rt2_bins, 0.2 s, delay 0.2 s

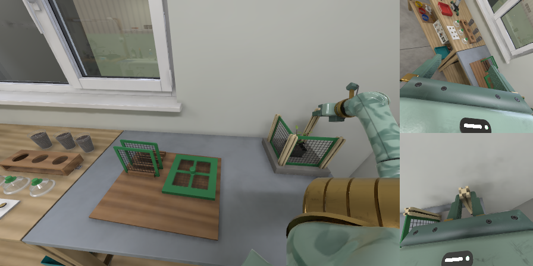R 233 -863 214, 54 -60 -58, -74 -67 0, 21. L 302 364 425, 84 -22 -50, 1 -91 42, 110. Base. Head -42 35. Camera 168 -59 523, 60 -55 -58, -67 -74 0

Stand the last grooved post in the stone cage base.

0 128 128 127 128 128 128 255 128 128 128 128 128 128 0 128 128 128 128 128
